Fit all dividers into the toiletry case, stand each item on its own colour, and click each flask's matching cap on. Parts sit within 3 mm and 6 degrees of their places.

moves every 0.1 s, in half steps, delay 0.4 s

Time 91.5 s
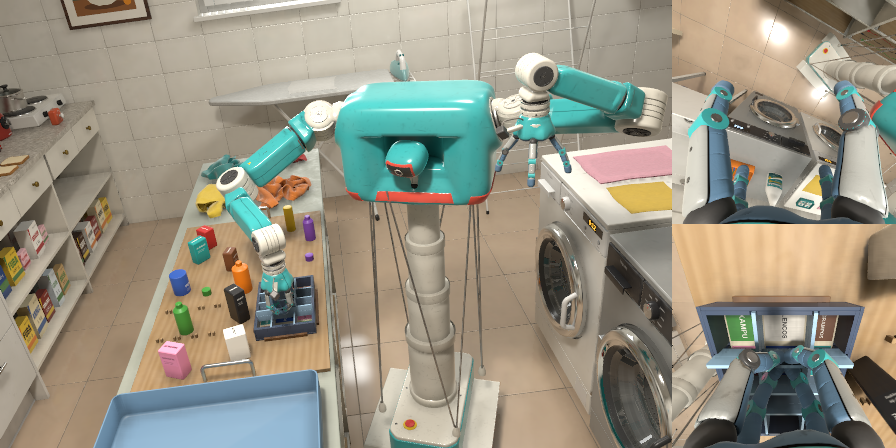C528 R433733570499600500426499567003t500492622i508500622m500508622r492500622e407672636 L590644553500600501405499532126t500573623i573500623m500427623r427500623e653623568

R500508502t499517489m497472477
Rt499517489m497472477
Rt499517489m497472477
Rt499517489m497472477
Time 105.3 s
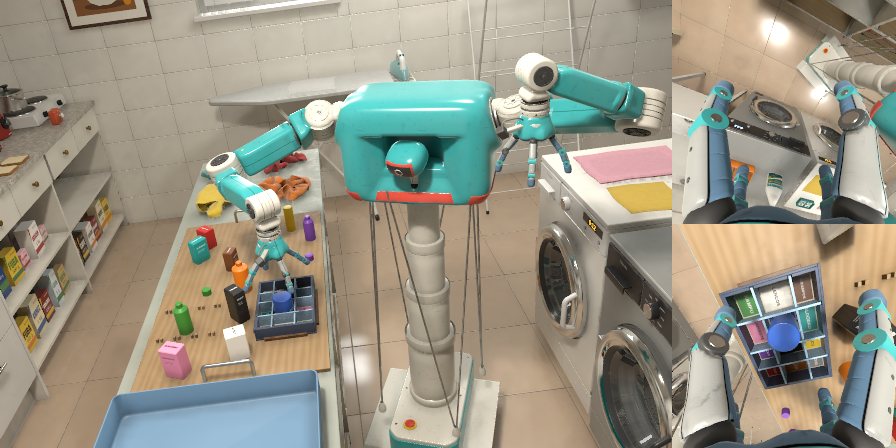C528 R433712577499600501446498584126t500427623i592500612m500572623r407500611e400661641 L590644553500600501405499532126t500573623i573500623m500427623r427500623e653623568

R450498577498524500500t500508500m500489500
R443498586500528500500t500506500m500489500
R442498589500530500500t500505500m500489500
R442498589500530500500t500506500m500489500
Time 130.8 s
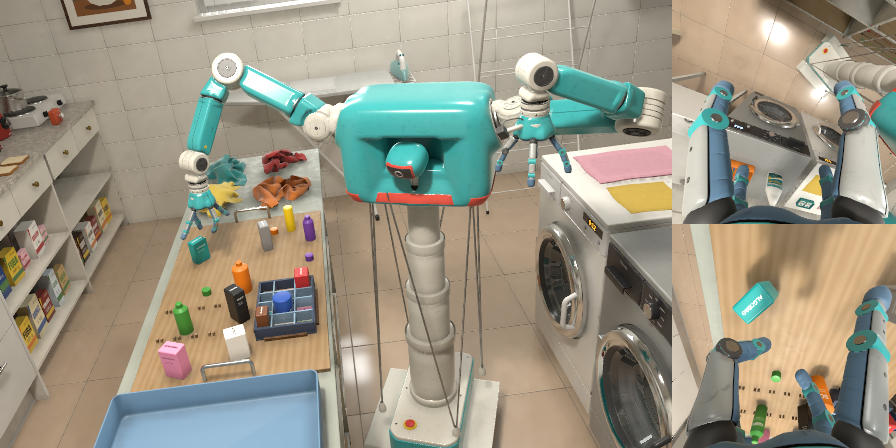C528 R367711659496600494581500441042t500472623i594500610m500528623r406500611e406604693 L590643554500600501405499532126t500573623i573500623m500427623r427500623e653623568

hold
R500498500
hold
hold
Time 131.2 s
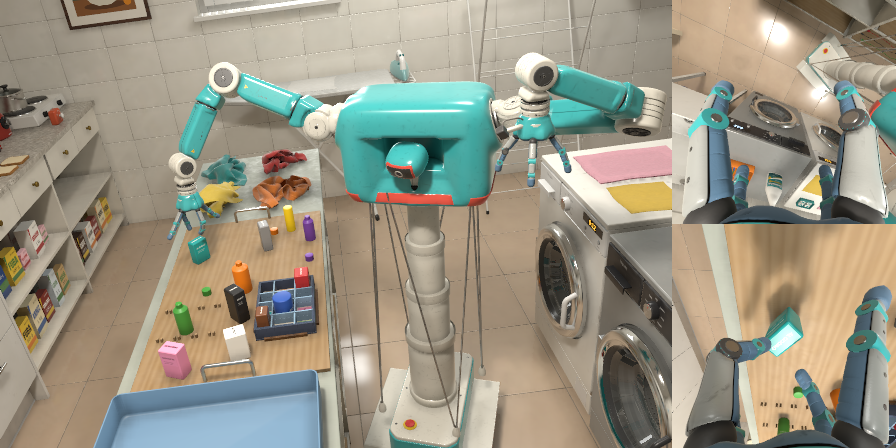C528 R359717665496600493576499436042t500472623i594500610m500528623r406500611e403610694 L590643553500600501405499532126t500573623i573500623m500427623r427500623e653623568

hold
R500502502
R500516502
R498530500t500504500i502500498m500496500
R498534500t500505500
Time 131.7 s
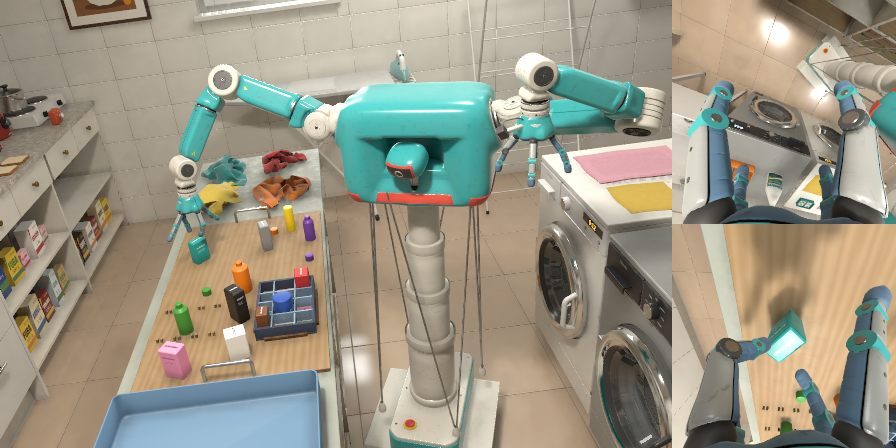C528 R359717665495600494576500435042t500472623i594500610m500528623r406500611e403610694 L590643553500600501405500532126t500573623i573500623m500427623r427500623e653623568

R498528502t500505500m500495500
R500514502t500505500m500495500
Rt500505500m500495500
R500498500t500505500m500495500
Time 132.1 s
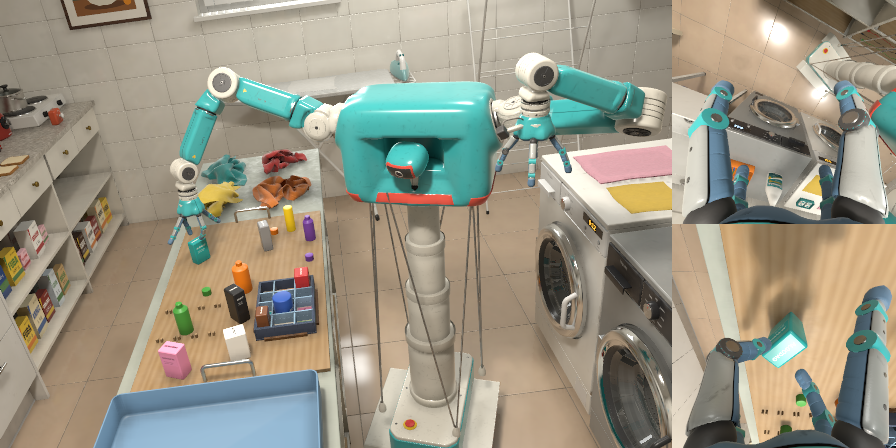C528 R358722665495600493576500435038t500474623i594500610m500526623r406500611e401615694 L590643553500600501405499532126t500573623i573500623m500427623r427500623e653623568

Rt500503499i502500498m500495498r498500498
R500494500t500508496i500500499m500487494r500500499
R500472500t500513493i497500502m500480490r503500502
R502446498500498500500t500513493i496500503m500481490r505500504
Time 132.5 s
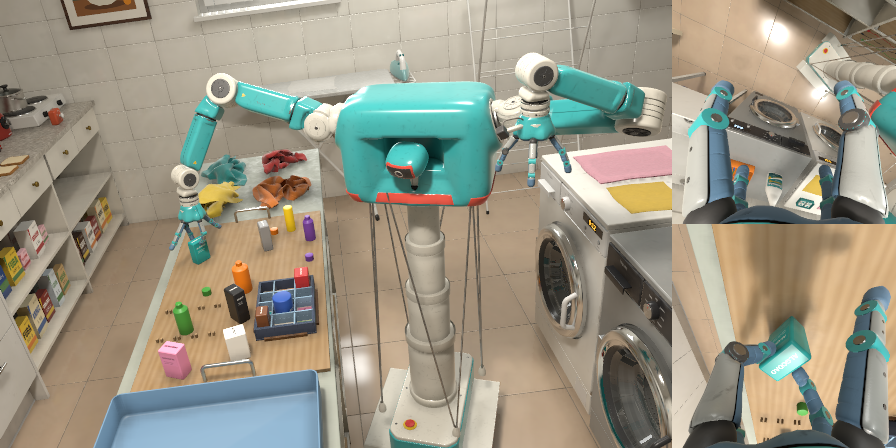C528 R358725666495600494576500435029t500480624i594500611m500522624r406500611e400616694 L590643553500600501405499532126t500573623i573500623m500427623r427500623e653623568

R508420490500496500500t500514493i496500503m500480490r504500503
R516404480500494500500i498500502r503500502
R529406463500492500500i499500501
R539420446500488500500e531452501
R548440432500484500500
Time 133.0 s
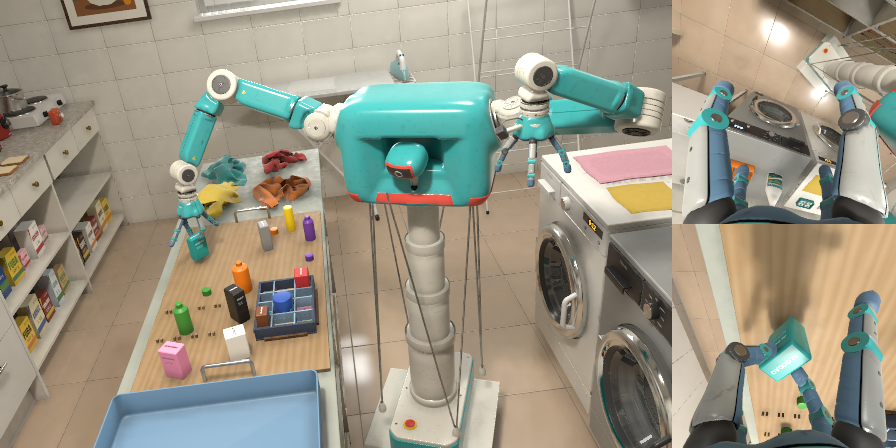C528 R358718665495600494577500436027t500481623i587500616m500521623r412500616e403608694 L590643553500600501405500532126t500573623i573500623m500427623r427500623e653623568

R553460425500480498500
R558476419502480498500
R559486415502480500500
R563494414500478500500
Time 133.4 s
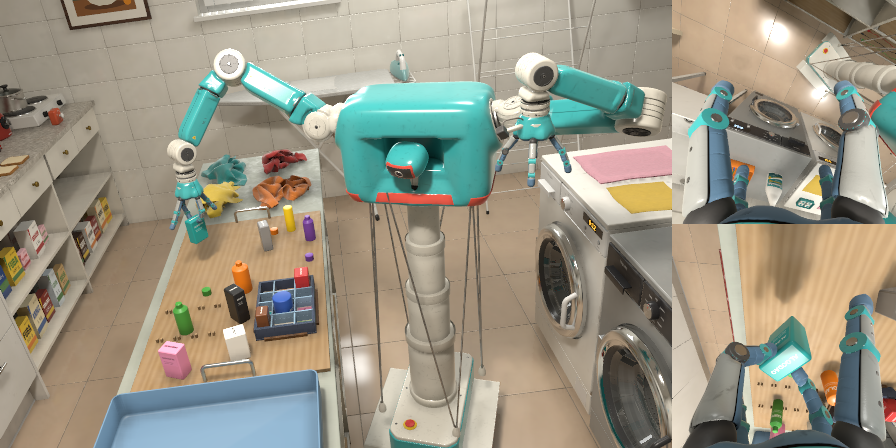C528 R365699655495600493581500442027t500481623i586500617m500521623r417500619e410597693 L590643553500600501405500532126t500573623i573500623m500427623r427500623e653623568

R561498417498478498500
R558498419500480498500
R557500424500480498500
R549498436500484498500e444638515
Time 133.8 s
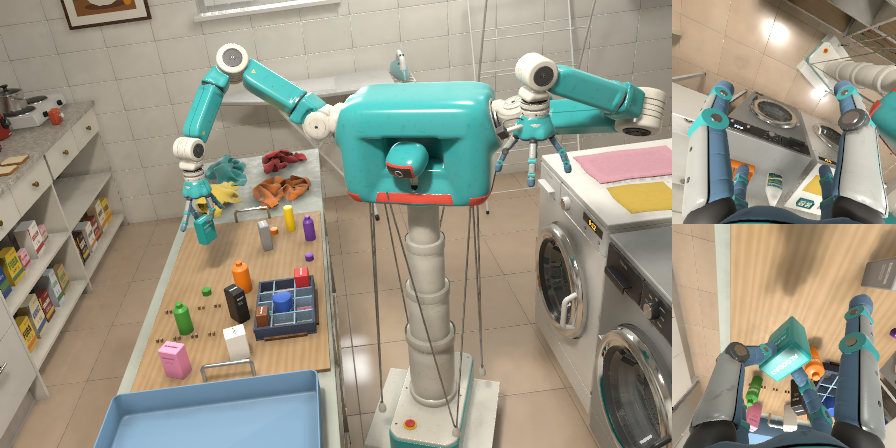C528 R378695637496600494589501455027t500481623i586500617m500521623r417500619e409598690 L590644553500600501405500532126t500573623i573500623m500427623r427500623e653623568

R537496447498488500500e451652503
R534496449498488500500e467624479
R539496446500486500500
R550498431500482500500
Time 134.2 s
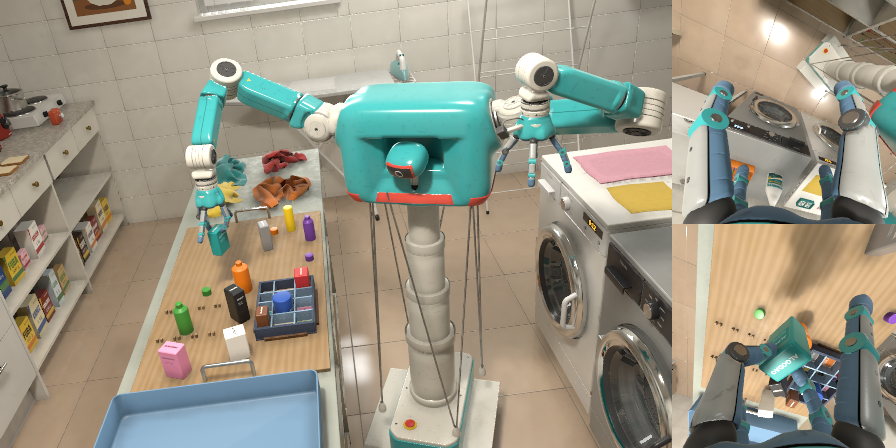C528 R391695620498600494595500470027t500481623i586500617m500521623r417500619e398618690 L590644553500600501405499532126t500573623i573500623m500427623r427500623e653623568

R560500419500480500500
R563500414500478500500
R561502417500478500500
R557508424498480500500
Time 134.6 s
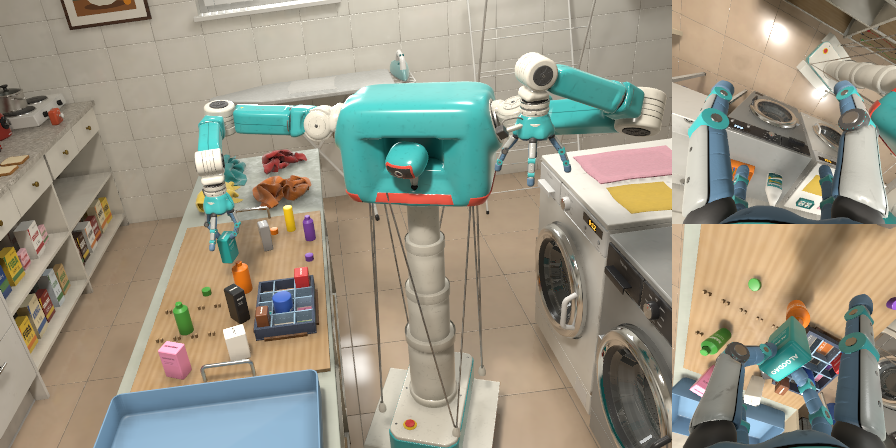C528 R399695608498600493598500479027t500481623i586500617m500521623r417500619e393642681 L590643554500600501405499532126t500573623i573500623m500427623r427500623e653623568

R551514433498484500500
R541520446500486500500
R533526456500488500500
R521532473
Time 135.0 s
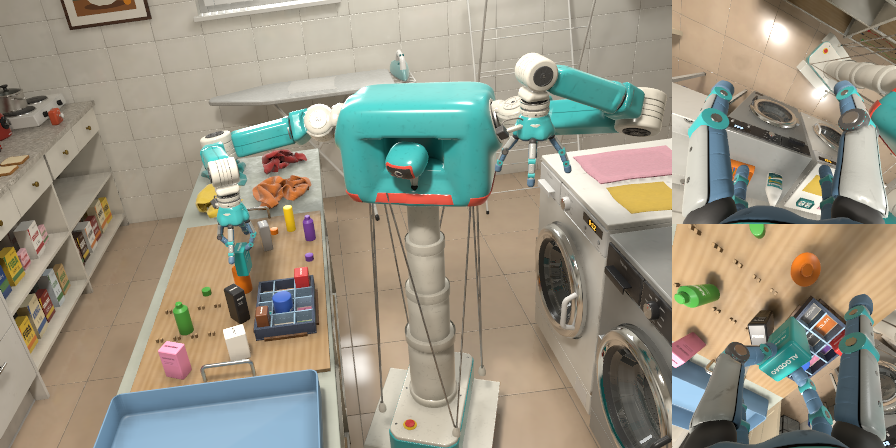C528 R412696589499600493600500495027t500481623i586500617m500521623r417500619e394655660 L590644553500600501405500532126t500573623i573500623m500427623r427500623e653623568

R510530490498498498500
R502516500
hold
hold
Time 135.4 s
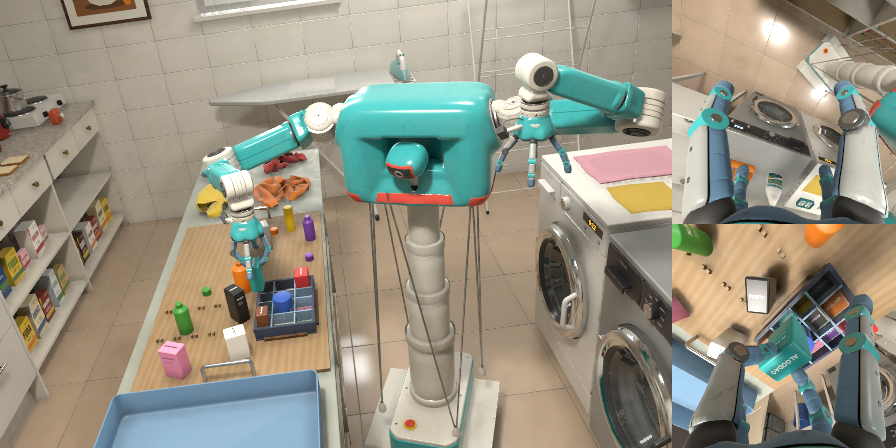C528 R420701578500600493600500505027t500481623i586500617m500521623r417500619e397661648 L590644553500600501405500532126t500573623i573500623m500427623r427500623e653623568

hold
hold
hold
R501496504
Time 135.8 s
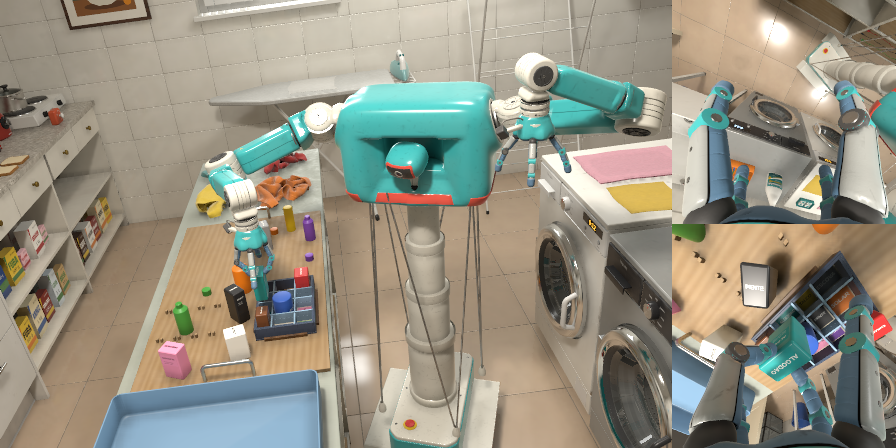C528 R421705577501600492600500505027t500481623i586500617m500521623r417500619e398662649 L590644553500600501405499532126t500573623i573500623m500427623r427500623e653623568

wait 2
R498516502
R497536505498498502500
R497542505
R500536502498500500500
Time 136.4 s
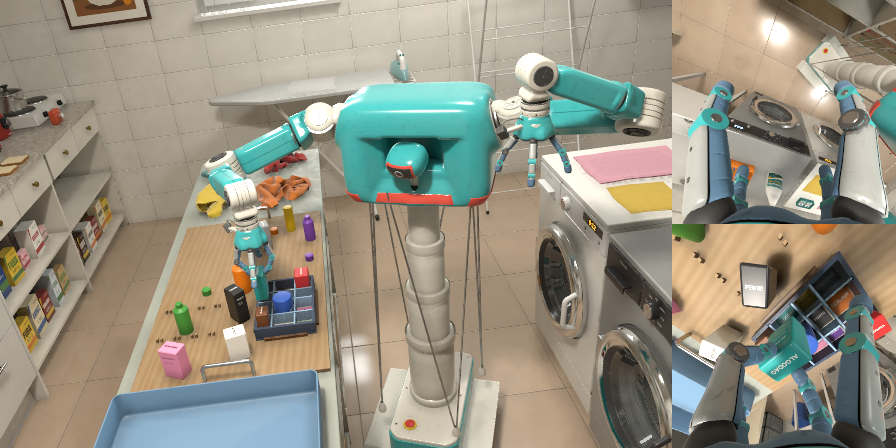C528 R421705577501600492600500505027t500481623i586500617m500521623r417500619e398662649 L590644553500600501405499532126t500573623i573500623m500427623r427500623e653623568

R500520502
R500506502
hold
hold
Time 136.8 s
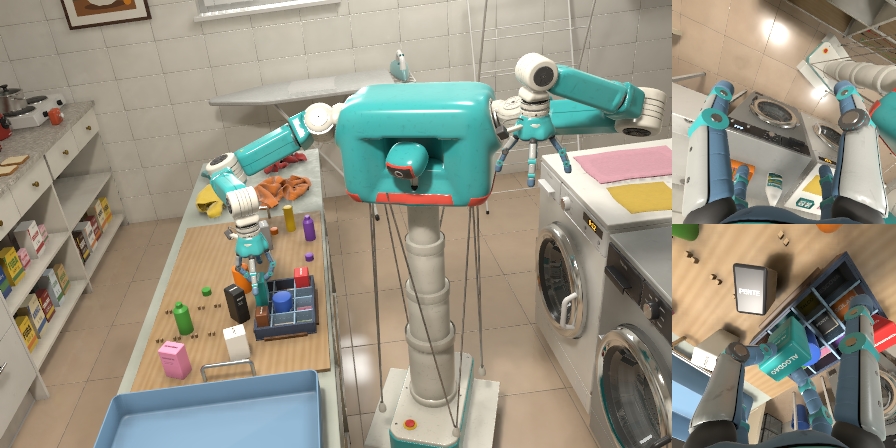C528 R420712578500600492600501506027t500481623i586500617m500521623r416500618e398666651 L590644553500600501405500532126t500573623i573500623m500427623r427500623e653623568

R502500500498500500500
R502506500
R502512502
R500516502
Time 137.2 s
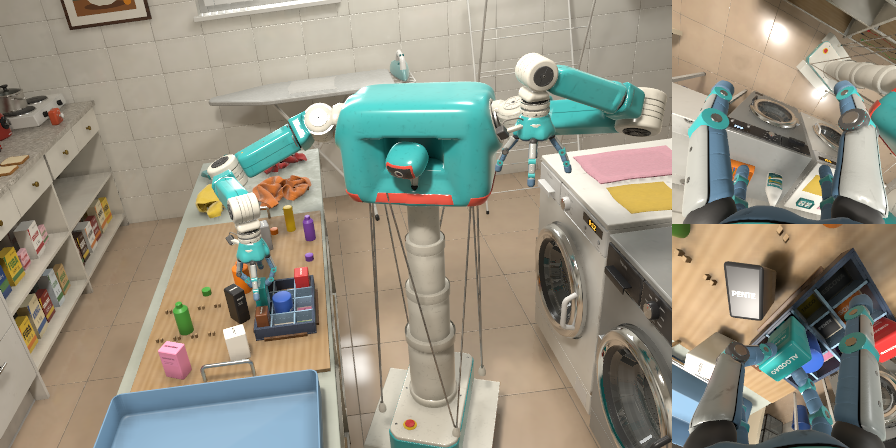C528 R420715577500600491600501506027t500481623i586500617m500521623r416500618e398666651 L590644553500600501405499532126t500573623i573500623m500427623r427500623e653623568

R500524502
R500528500
R500524500
R500516502
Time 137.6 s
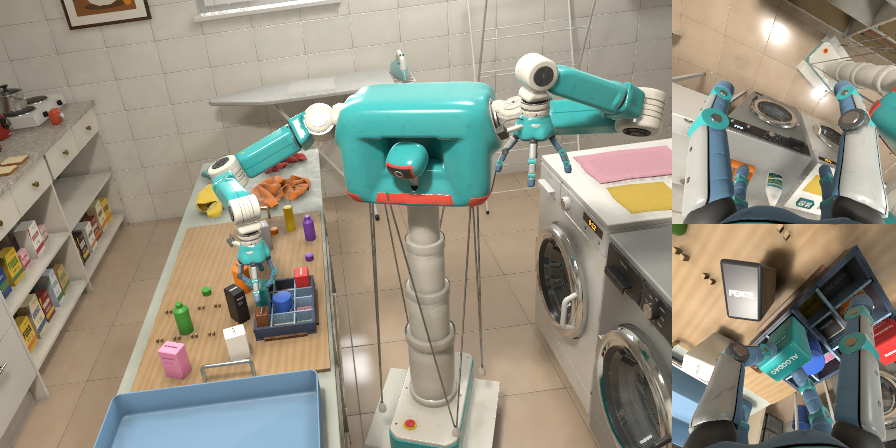C528 R420717577500600491600501506027t500481623i586500617m500521623r416500618e399668651 L590644553500600501405500532126t500573623i573500623m500427623r427500623e653623568

R500506502
hold
hold
hold
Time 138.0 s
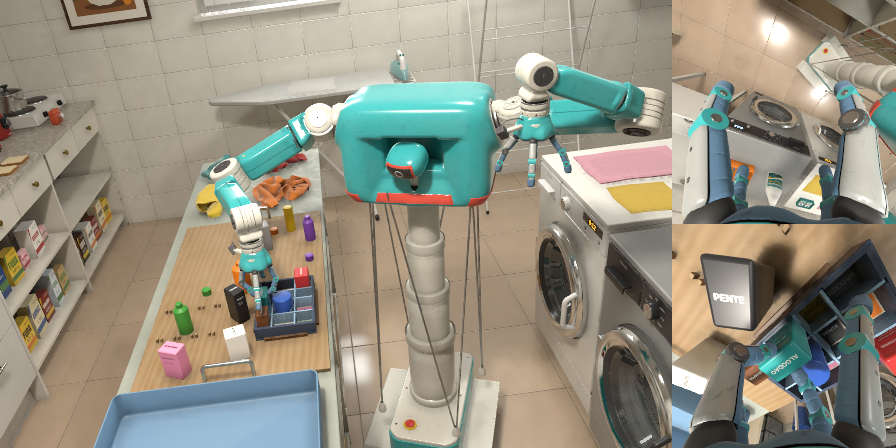C528 R420723577500600491600501506027t500481623i586500617m500521623r416500618e400670651 L590644553500600501405500532126t500573623i573500623m500427623r427500623e653623568

Rt500510496i499500500m500484493r499500500
Rt500503499m500494498
Rt500499500i501500500m500501500
R500498502t500498500m500502500
Rt500497500m500503500r501500501
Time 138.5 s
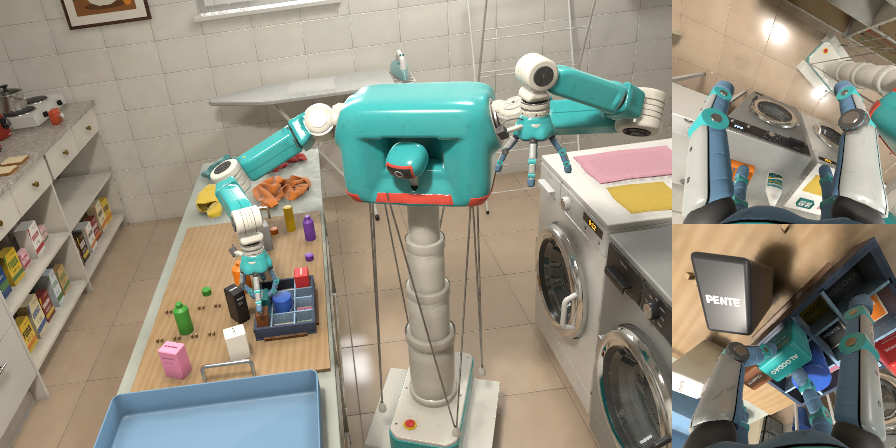C528 R420724577500600491600501506027t500481623i586500617m500521623r416500618e400670652 L590644553500600501405500532126t500573623i573500623m500427623r427500623e653623568

hold
Ri502500499r499500500
Rt500499500i506500496m500501500r494500495
Rt500499500i508500494r492500494
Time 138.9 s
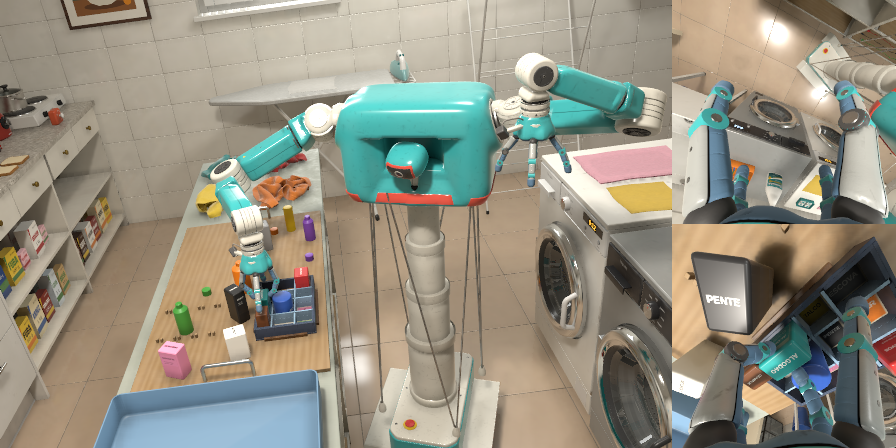C528 R420724577500600491600501506031t500478623i584500618m500523623r416500618e400670652 L590644553500600501405499532126t500573623i573500623m500427623r427500623e653623568

Ri507500494r493500495
Rt500499500i504500496
Ri503500497r492500494
R500494502i504500496
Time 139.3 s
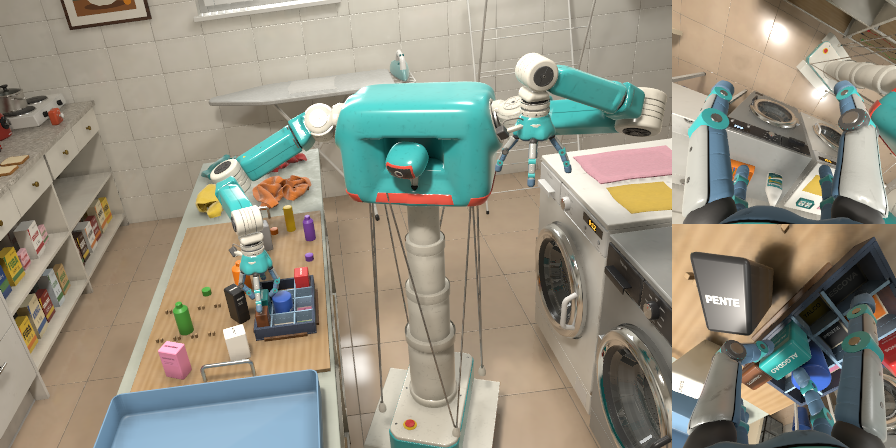C528 R420724577500600491600501506035t500476623i589500615m500524623r415500617e400670652 L590644553500600501405499532126t500573623i573500623m500427623r427500623e653623568

R500480502r497500497
R500466500r497500497
R502454500r497500497
R502450502r497500497
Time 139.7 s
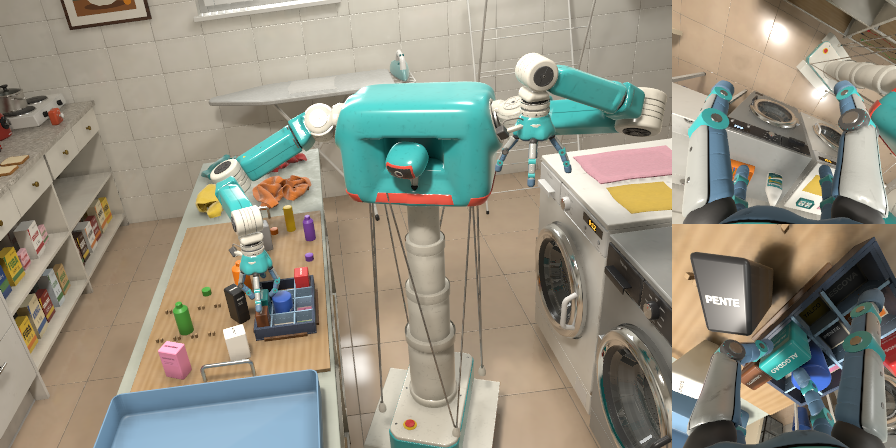C528 R420724577500600491600501506036t500475623i591500613m500525623r408500612e400670652 L590644553500600501405499532126t500573623i573500623m500427623r427500623e653623568

R500456502r495500495
R500468502
R500484502
Rr497500497
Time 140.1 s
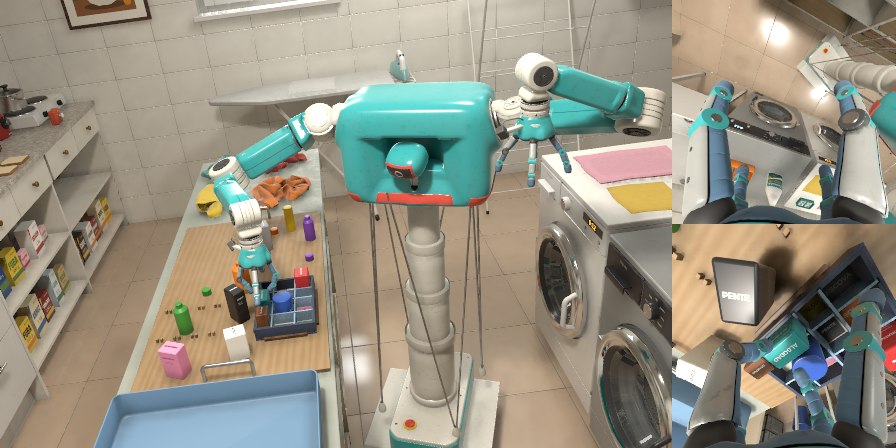C528 R420716577500600490600501505036t500475623i592500612m500525623r408500612e398667651 L590644553500600501405499532126t500573623i573500623m500427623r427500623e653623568

Rr497500497
hold
hold
hold
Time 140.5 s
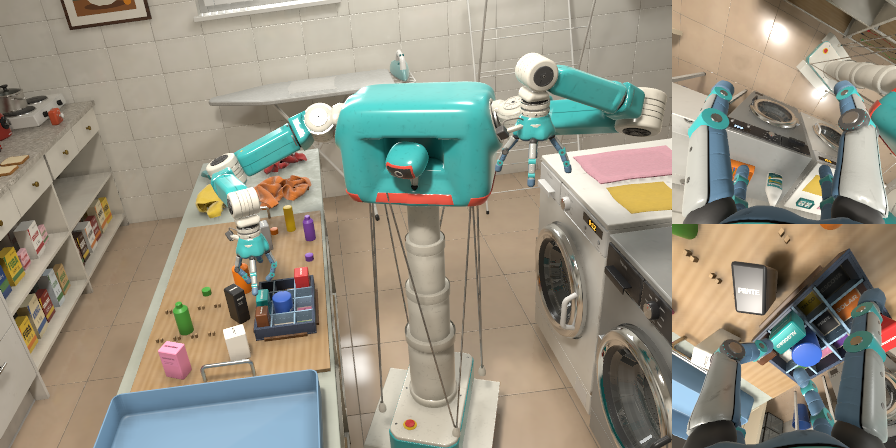C528 R420711577500600491600501506036t500475623i592500612m500525623r407500612e398665651 L590644553500600501405499532126t500573623i573500623m500427623r427500623e653623568

hold
R500498500
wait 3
B504500504
B516500516
B531501533
R502500489 B543502546
L502502491 B549501553
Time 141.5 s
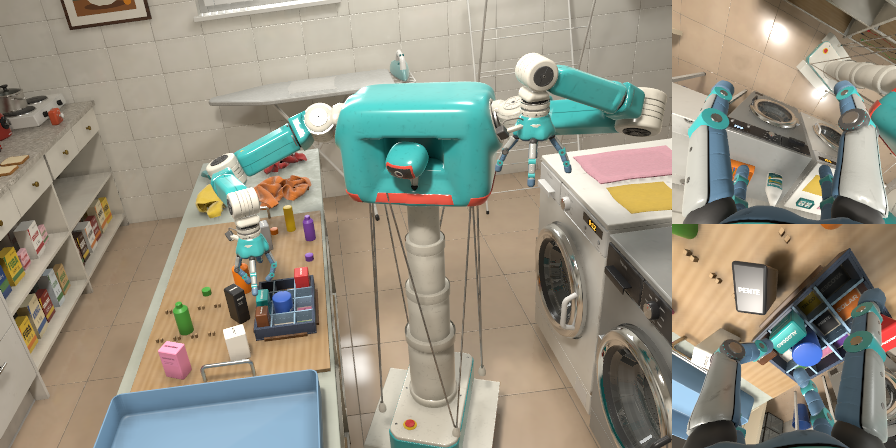C528 R420711577500600490600501506036t500475623i592500612m500525623r407500612e398665650 L590643553500600501405500532126t500573623i573500623m500427623r427500623e653623567

B548502553
B540504541
B527505520
R501496506 B513507497
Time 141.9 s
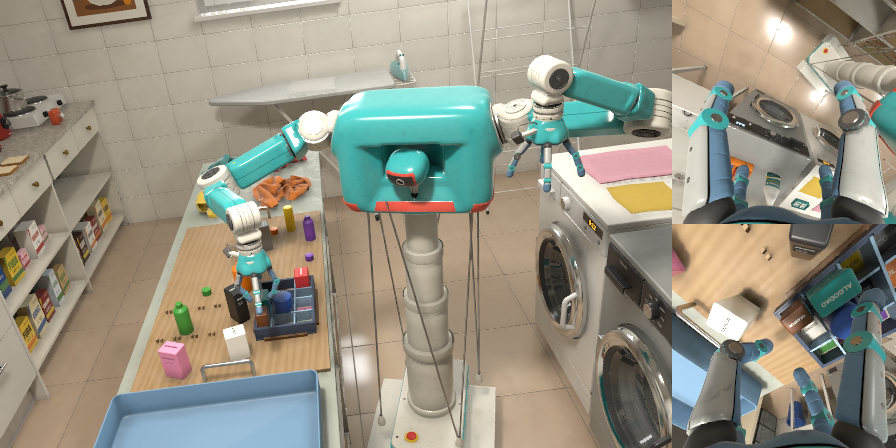C528 R426711546501600491598501518036t500475623i592500612m500525623r407500612e395665616 L597644543500600501402500520126t500573623i573500623m500427623r427500623e658623565

R497496513 L496494511
R496494511
hold
hold
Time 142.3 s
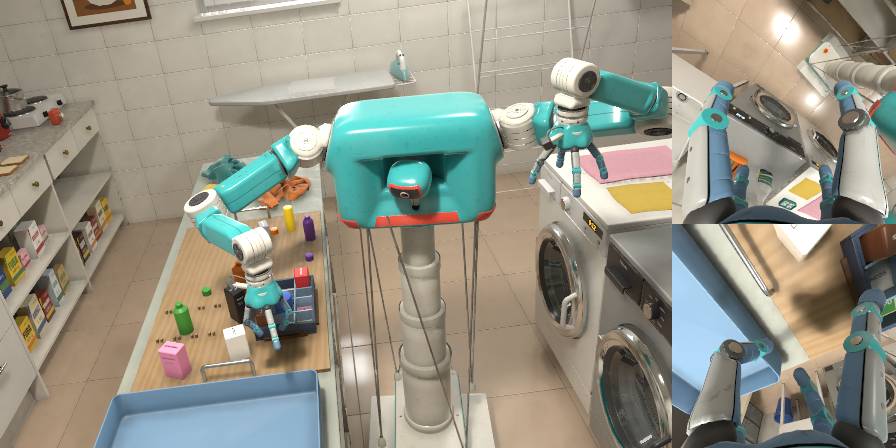C528 R433711523501600491596501527036t500475623i592500612m500525623r407500612e395665591 L603644536499600501401499510126t500573623i573500623m500427623r427500623e662623566

hold
hold
hold
hold
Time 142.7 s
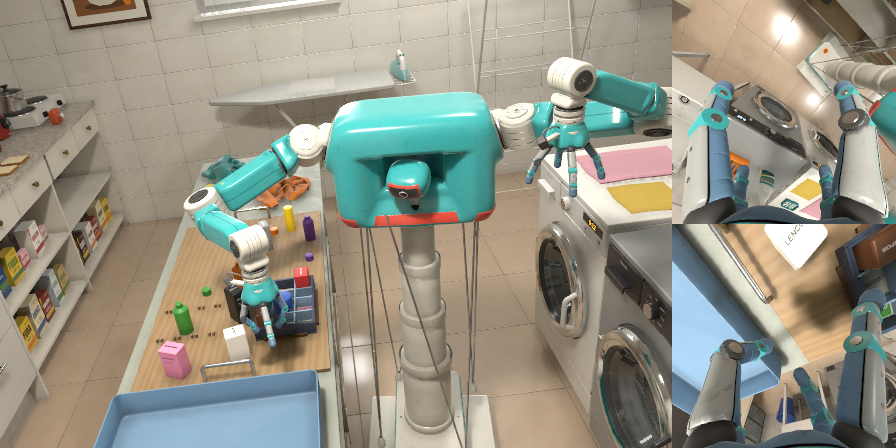C528 R432711524502600491597501526036t500475623i592500612m500525623r407500612e394665592 L602644536500600501401499511126t500573623i573500623m500427623r427500623e661623564

hold
R476498501502506500500t500495500m500505500 B500500500
R450498505506514499500t500487500m500513500
R424498507510522498500t500487500m500513500
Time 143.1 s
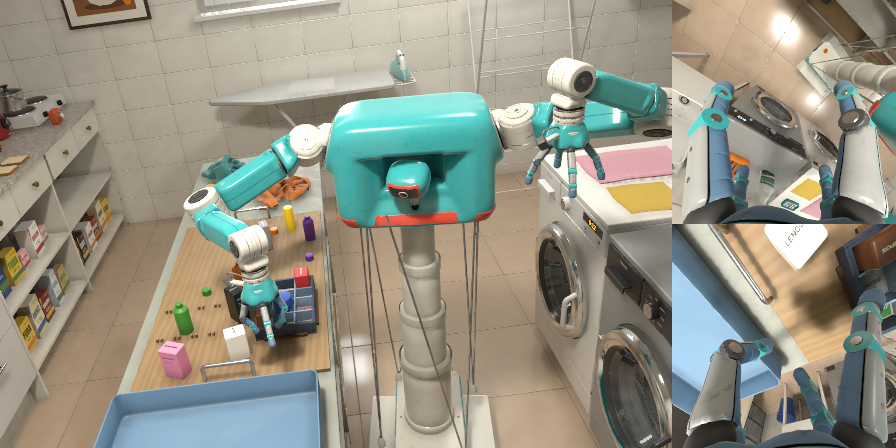C528 R431711525502600491597501526036t500475623i592500612m500525623r407500612e394665592 L602643537500600501401499512126t500573623i573500623m500427623r427500623e661623563

R406498509512528497500
R398498510512530497500
R395496509512530497500
R395498509512530499500
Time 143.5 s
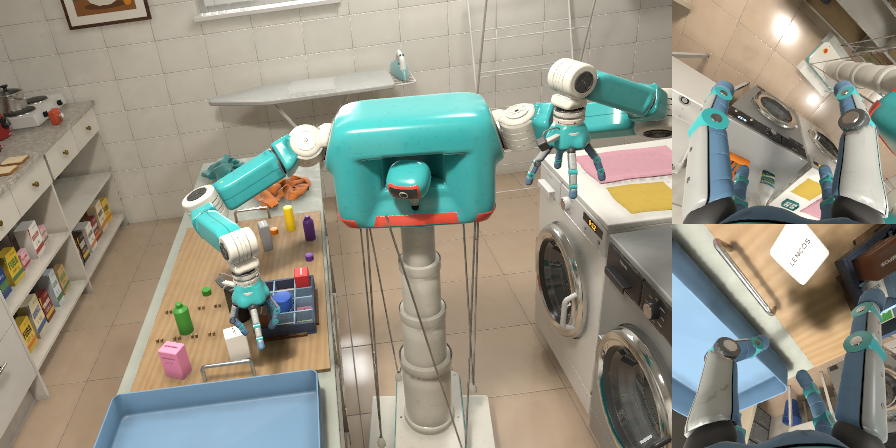C528 R421711525502600495599499516056t500464624i592500612m500534623r407500612e392663595 L602644536500600501401499512126t500573623i573500623m500427623r427500623e661623563

R399500508513530501500
R399500508513530501500
R399502508513530501500
R411508507511526504500
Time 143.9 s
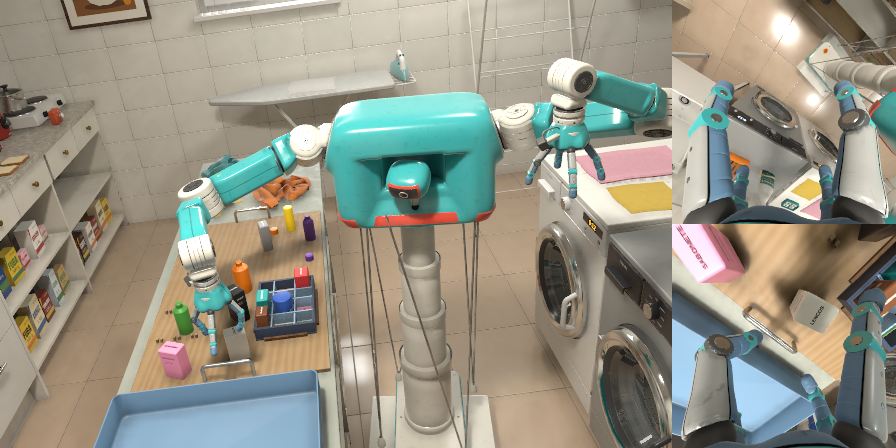C528 R399711528504600503600496493064t500461623i592500612m500538623r407500612e390659598 L602644536500600501401499512126t500573623i573500623m500427623r427500623e661623563

R428512506509522504500
R450518505507514503500
R470518505502508502500
R488512503500504502500
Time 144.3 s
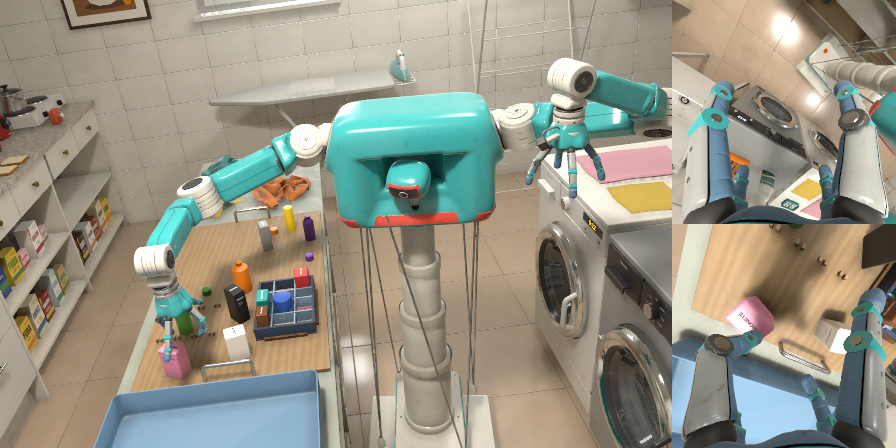C528 R378712529505599512596499471064t500461623i592500612m500538623r407500612e391657594 L602643537500600501401499512126t500573623i573500623m500427623r427500623e661623563

hold
hold
hold
hold
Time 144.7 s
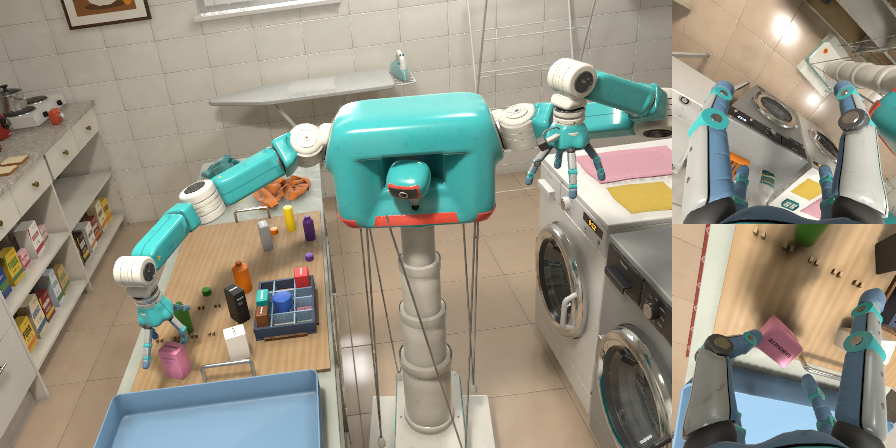C528 R370716530505599515593501464064t500461623i592500612m500538623r407500612e394658590 L602644536500600501401500512126t500573623i573500623m500427623r427500623e661623563

R498500502
R498516502
R497532505500498500500t500505500m500496500
R499536504m500495500
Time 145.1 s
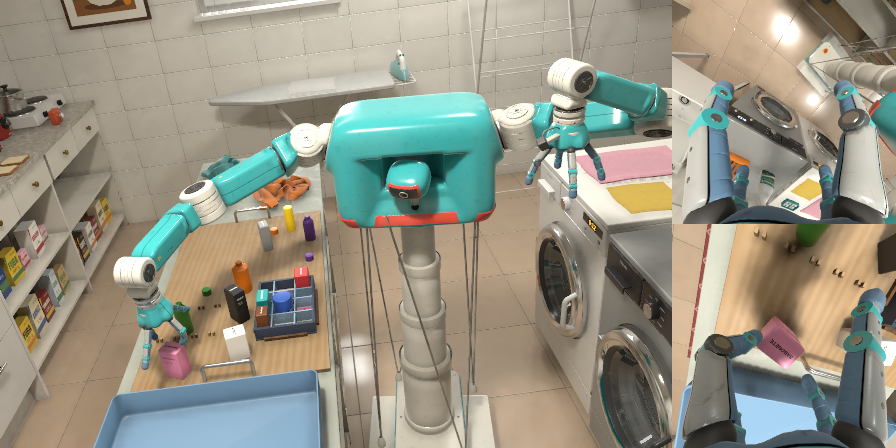C528 R370716530505599515593501464064t500461623i592500612m500538623r407500612e394658590 L602644536500600501401500512126t500573623i573500623m500427623r427500623e661623563

R500532502t500506500m500495500
R500518502t500506500m500495500
R500504502t500506500m500495500
Rt500501500m500498500
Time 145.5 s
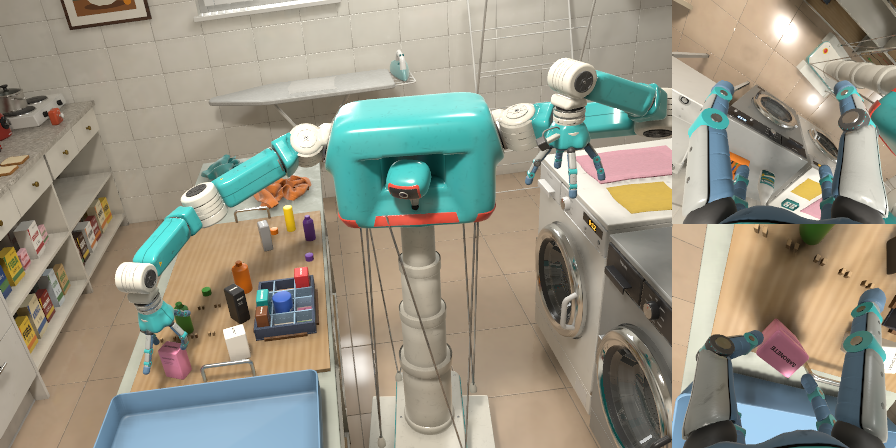C528 R370722530505599515594501465058t500464623i592500612m500536623r407500612e395661589 L602644536500600501401499512126t500573623i573500623m500427623r427500623e661623563

Rt500505498m500491498r497500497
R500494502t500511496i501500499m500483495r499500500
R500474502t500515495i498500501m500478492r502500502
R500448502i496500503r505500503
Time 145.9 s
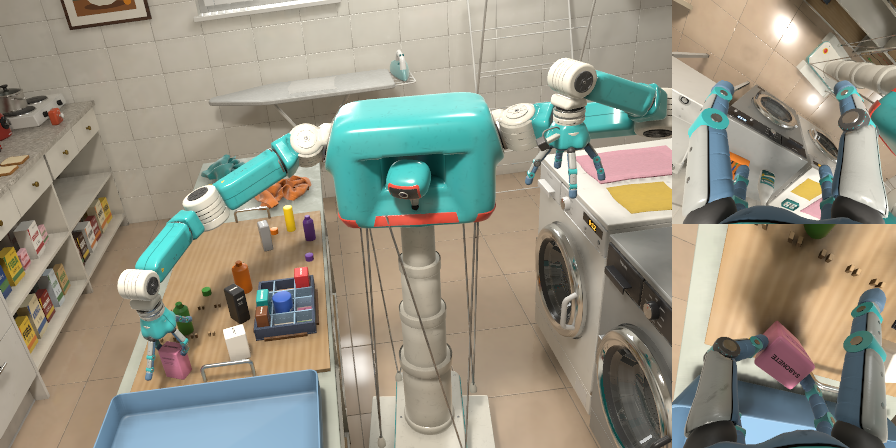C528 R370725530505599515594501465051t500469624i592500612m500533624r407500612e395662589 L602644537500600501401499512126t500573623i573500623m500427623r427500623e661623563

R500422500t500516495i496500503m500478492r505500504
R500404500r505500504
R500402500i499500500r506500504
R498414502r503500502
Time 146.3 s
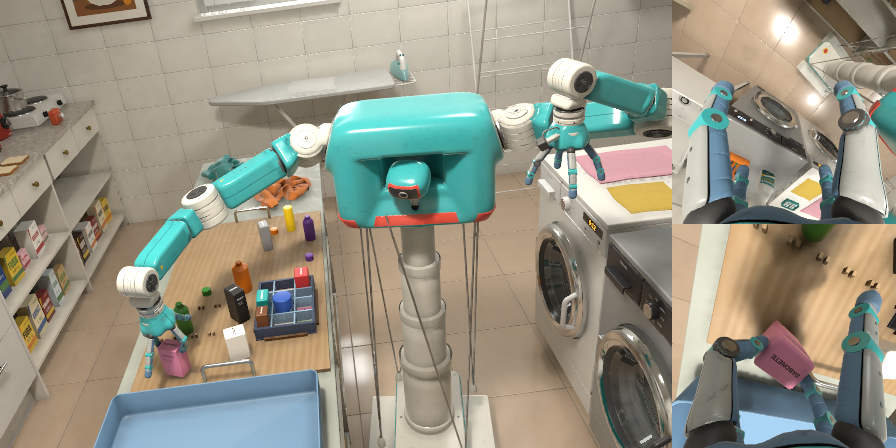C528 R370720531505599515594501465049t500470623i588500616m500531623r410500613e394659590 L602644536500600501401500512126t500573623i573500623m500427623r427500623e661623563

R500434502
R500452502r502500501
R500474502
hold
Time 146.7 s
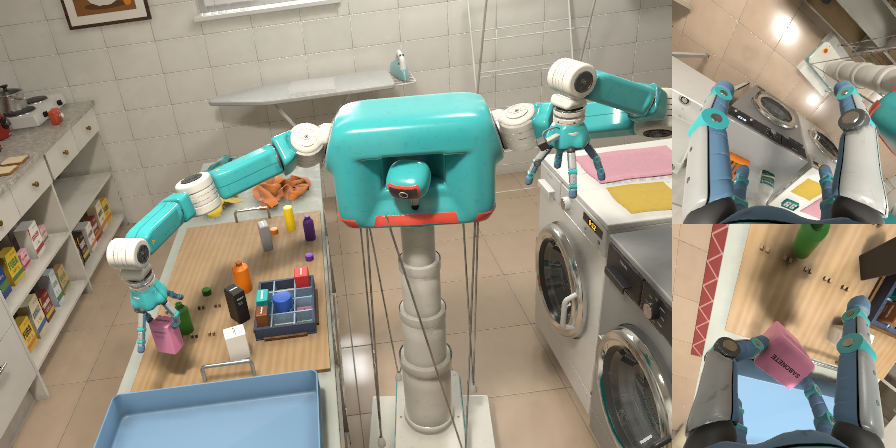C528 R369700531504599515594501465048t500470623i583500619m500532623r416500618e391651591 L602644536500600501401500512126t500573623i573500623m500427623r427500623e661623563

Rr503500501
hold
Rr503500502 B499500501
Rr504500502 B492500504
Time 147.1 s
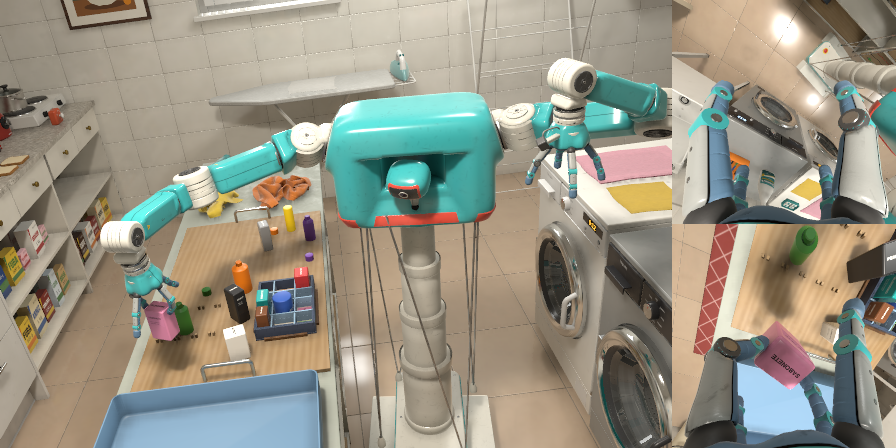C528 R370694531504599515594501465048t500470623i581500620m500532623r418500619e391648591 L602644536500600501401500512126t500573623i573500623m500427623r427500623e661623563

B479500511
Rr501500500 B465499521
R502492510r501500500 B454499530
B446499533
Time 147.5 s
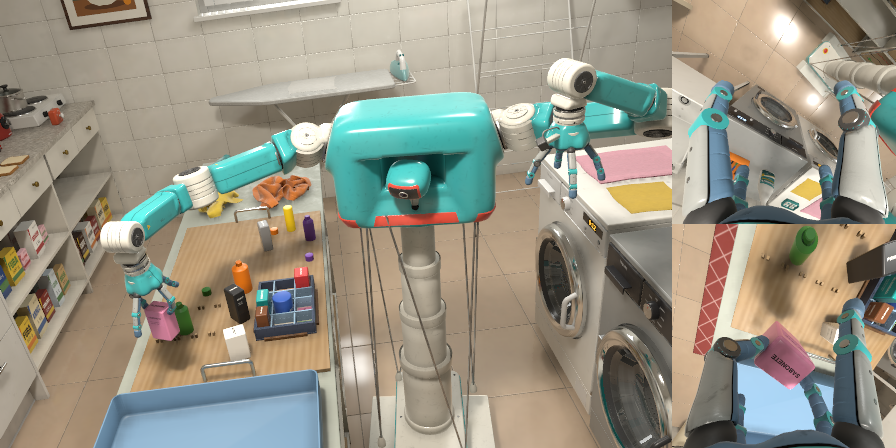C528 R370695531505599515594501465048t500470623i581500620m500532623r421500621e391648592 L602644537500600501401499512126t500573623i573500623m500427623r427500623e661623565

L501498504 B443499537
B444500539
R500496500 B450501537
B459501536
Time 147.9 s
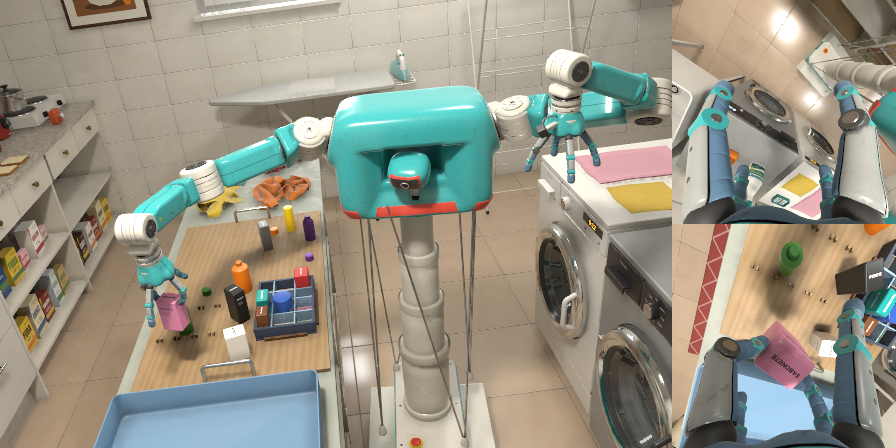C528 R376694542504599515595501470048t500470623i581500620m500532623r424500621e395648603 L608643561500600501400499506126t500573623i573500623m500427623r427500623e665623591

B472501532
B487501524
R501500494
R498500498 L498500492
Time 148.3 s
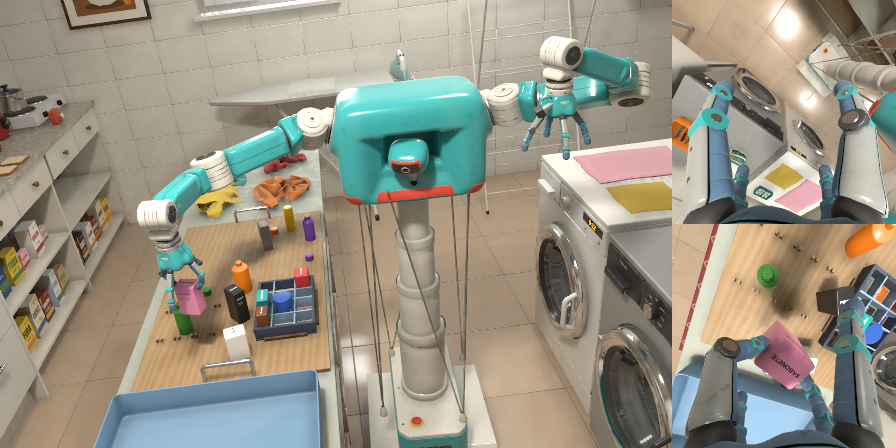C528 R383694554503599515597501476048t500470623i581500620m500532623r424500622e398648616 L613643589499600500400499500126t500573623i573500623m500427623r427500623e669623621

L496496501
hold
hold
hold
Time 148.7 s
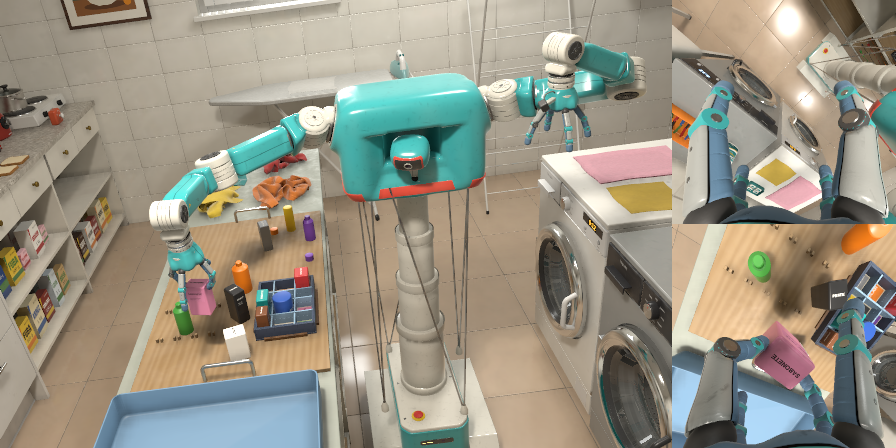C528 R388695550502599516598501480048t500470623i581500620m500532623r424500622e400648614 L617644593499600501400499496126t500573623i573500623m500427623r427500623e670623630

hold
hold
hold
R514496509498488500500 B500500500
